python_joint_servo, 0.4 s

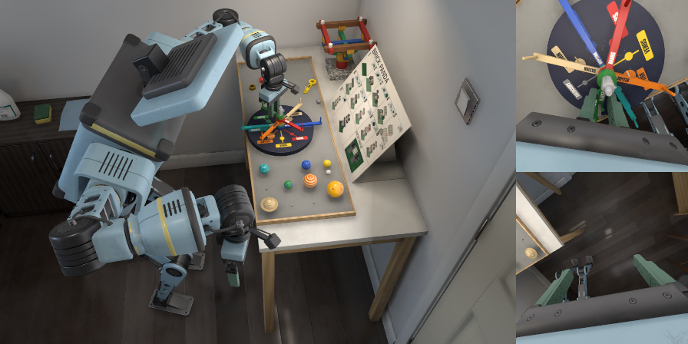R joints 12 124 32 102 123 -91 28, 445 -400 321, 0 0 -100, 0 -100 0, 110. L joints 102 74 -73 126 -95 92 23, 406 343 95, 0 0 -100, -48 -88 0, 21. Torso joints 355. Base. Camera 606 -919 1299, -13 62 -77, 98 18 -3
right.servo_j([0.208, 2.158, 0.556, 1.787, 2.144, -1.596, 0.483])
right.gripper.move(0.110)
left.servo_j([1.775, 1.287, -1.273, 2.198, -1.661, 1.607, 0.400])
left.gripper.move(0.021)
torso.move(0.355)
base.move(0.000, 0.000, 0.000)

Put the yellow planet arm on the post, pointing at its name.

right.servo_j([0.208, 2.159, 0.556, 1.787, 2.144, -1.596, 0.483])
left.servo_j([1.829, 1.298, -1.220, 2.167, -1.587, 1.681, 0.288])
